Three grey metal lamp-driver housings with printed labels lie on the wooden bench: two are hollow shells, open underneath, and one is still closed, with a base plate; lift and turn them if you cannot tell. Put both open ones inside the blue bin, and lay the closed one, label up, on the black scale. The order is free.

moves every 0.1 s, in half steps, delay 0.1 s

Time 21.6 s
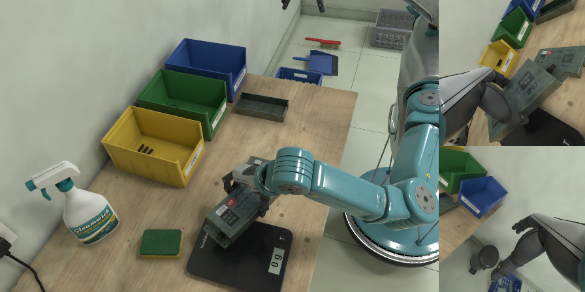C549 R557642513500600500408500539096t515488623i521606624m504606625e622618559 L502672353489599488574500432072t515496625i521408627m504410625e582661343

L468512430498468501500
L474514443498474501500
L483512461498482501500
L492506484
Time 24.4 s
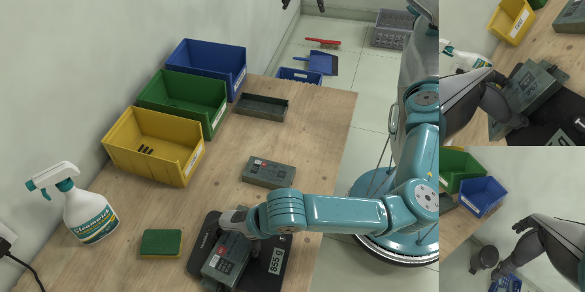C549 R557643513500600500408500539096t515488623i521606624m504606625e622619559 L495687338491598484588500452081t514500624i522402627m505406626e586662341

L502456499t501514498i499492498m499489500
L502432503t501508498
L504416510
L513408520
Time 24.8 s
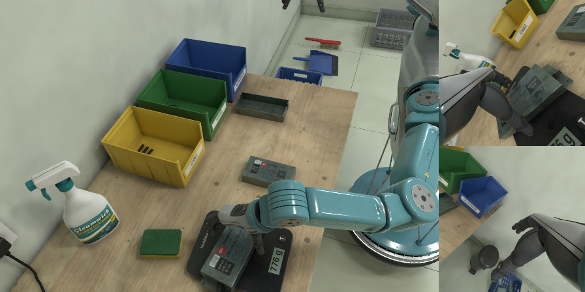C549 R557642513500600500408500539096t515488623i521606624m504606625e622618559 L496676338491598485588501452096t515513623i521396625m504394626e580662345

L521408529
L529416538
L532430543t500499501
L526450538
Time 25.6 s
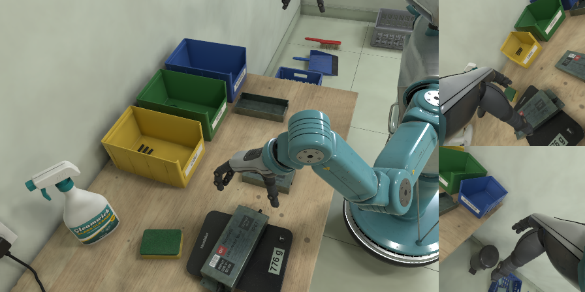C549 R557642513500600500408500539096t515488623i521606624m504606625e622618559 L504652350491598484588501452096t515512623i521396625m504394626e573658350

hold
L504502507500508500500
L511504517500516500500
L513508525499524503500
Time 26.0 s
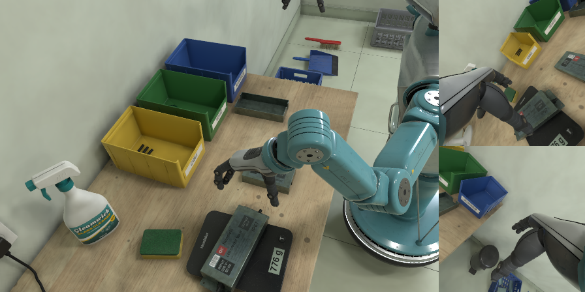C549 R557642513500600500408500539096t515488623i521606624m504606625e622619559 L505652351490598485586500449096t515512623i521396625m504394626e574658349

L516510533499530503500
L518510536499534503500
L518512536499536503500
L520514535499538503500
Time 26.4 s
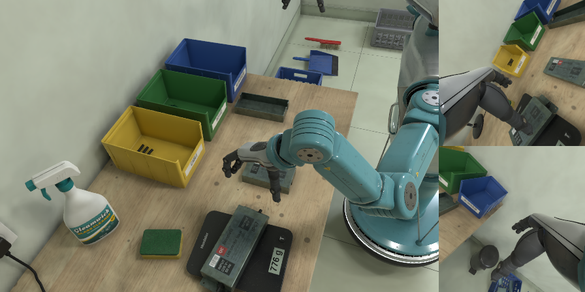C549 R557642513500600500408500539096t515488623i521606624m504606625e622619559 L508654358485598486572502431096t515512623i521396625m504394626e577660347

L520514535499538503500
L517516534501536502500
L517518534501536502500
L516518533499538503500
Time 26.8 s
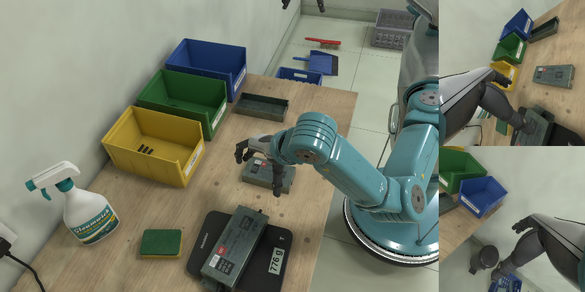C549 R557642513500600500408500539096t515488623i521606624m504606625e622619559 L512657366480597491551502414096t515512623i521396625m504394626e580661345

L518518531500538504500
L516520533499536503500
L518522531499536503500
L515524531499536503500
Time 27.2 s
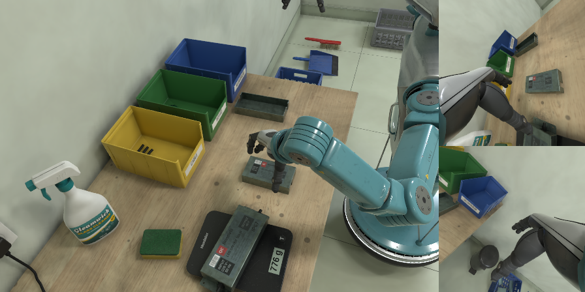C549 R557642513500600500408500539096t515488623i521606624m504606625e622618559 L515661373475597496525502403096t515512623i521396625m504394626e582661343

L515524531499536503500
L515526531499538503500
L515528528499538503500
L514528526499536503500
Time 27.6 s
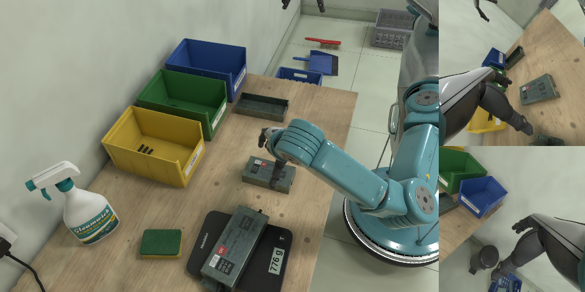C549 R557642513500600500408500539096t515488623i521606624m504606625e622618559 L518667380472596502498502400096t515512623i521396625m504394626e583662343

L514528526499536503500
L513528527499534503500
L511528524499532503500
L509522518500526500500
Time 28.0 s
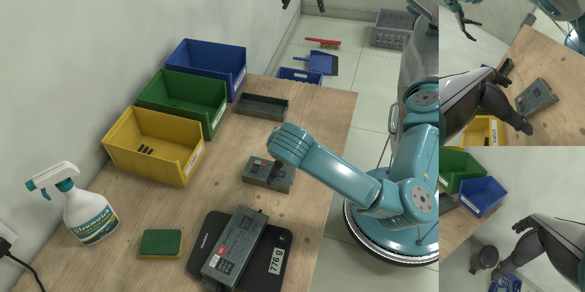C549 R557642513500600500408500539096t515488623i521606624m504606625e622618559 L521673386471595509472501404096t515512623i521396625m504394626e582663343

L508516512500518500500
L504508507
hold
L500500500500500500500
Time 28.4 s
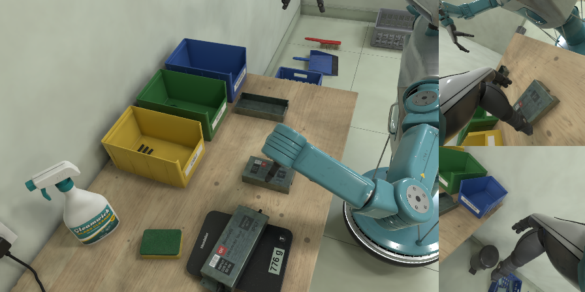C549 R557642513500600500408500539096t515488623i521606624m504606625e622618559 L523676388472595512462501408096t515512623i521396625m504394626e581663344

hold
hold
L500522500500502500500t500496501i500505500m500504499
L498546501
L499560498498500501500t500494501m500504500
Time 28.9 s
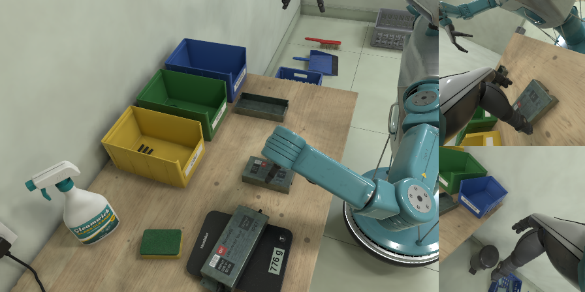C549 R557642513500600500408500539096t515488623i521606624m504606625e622618559 L522680388472595512461500408094t515509624i521402627m504397625e583663342

L500560500t500494500m500506500
L500550500t500494500
L500536500t500495500i501495498m500505500
L500518500t500494500i501491498m500505500
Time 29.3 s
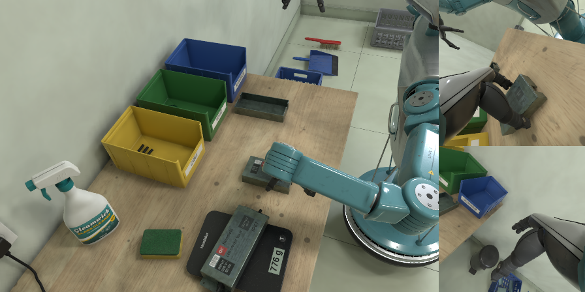C549 R557642513500600500408500539096t515488623i521606624m504606625e622619559 L522691388472595512461500408083t516502624i521405627m504403625e588660340

Lt500494500m500505500
L500500500t500495500i500493498m500505500
Lt500495500m500505500
Lt500495500m500505500
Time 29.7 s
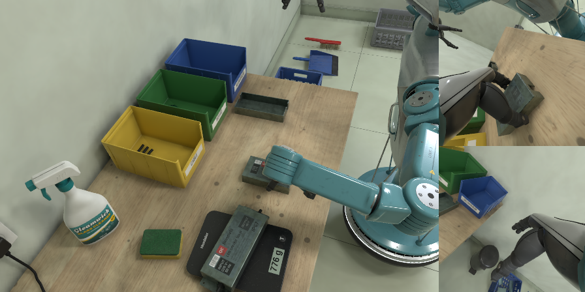C549 R557642513500600500408500539096t515488623i521606624m504606625e622618559 L522692388472595512461500408077t516496624i521397625m504409625e588660340

Lt500495500m500505500
Lt500491500i500505501m500503500
Lt501475498i500516503m500508499
Lt502460492i499525503m500514498
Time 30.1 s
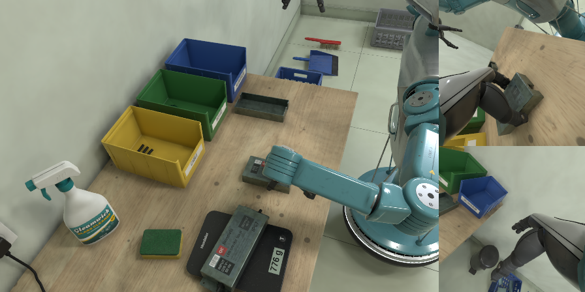C549 R557642513500600500408500539096t515488623i521606624m504606625e622618559 L522692388472595512461500408071t516493624i521404627m504410625e588660340

Lt502458491i499523502m500516498
Lt503456490m500516498
Lt503455489i500519501
hold
L500498500
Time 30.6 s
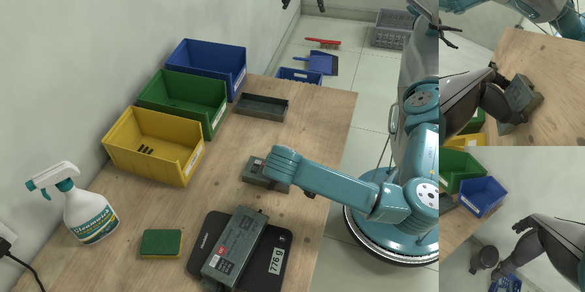C549 R557642513500600500408500539096t515488623i521606624m504606625e622618559 L522692388472595511461500408068t515494625i521408628m504413625e588660340

L499478503
L499456510
L503438534501500502500
L505432561502498503500
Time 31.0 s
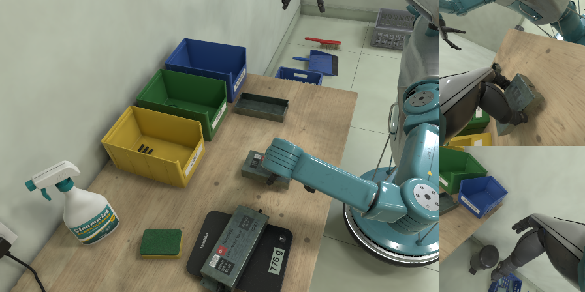C549 R557642513500600500408500539096t515488623i521606624m504606625e622618559 L523683391471595512461500408068t515494625i521408628m504413625e584662342

L509442585502496503500
L508458599502494503500
L508464606502494503500
L509466608502494503500e440512547
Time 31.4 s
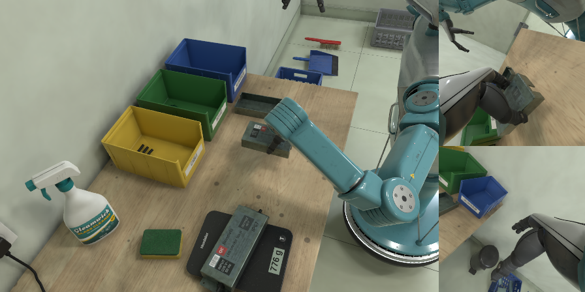C549 R557642513500600500408500539096t515488623i521606624m504606625e622618559 L524673411469594512465500406068t515494625i521408628m504413625e573667349

L511466607502494503500e440504555
L510466605503496505500e440500562
L510466605503496505500e441494568
L508468606502494503500e443488574
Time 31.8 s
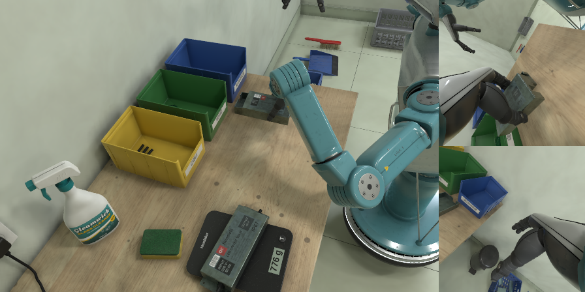C549 R557642513500600500408500539096t515488623i521606624m504606625e622618559 L526666434465593511468500405068t515494625i521408628m504413625e560667363

L504468607502494503500e448482578
L497468606503494505500
L484470605504494507500t504455489i499517501
L471476604503494505500
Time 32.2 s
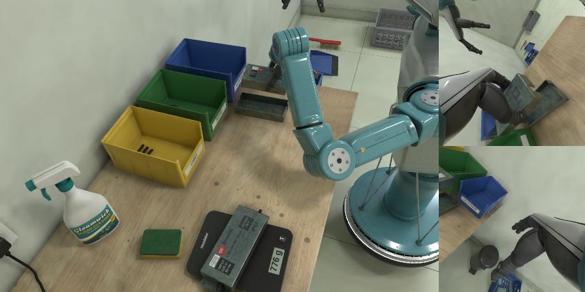C549 R557642513500600500408500539096t515488623i521606624m504606625e622618559 L525659457462592511473500404068t515494625i521408628m504413625e550663381

L452482597502496503500
L438484589
L423490577
L412496567
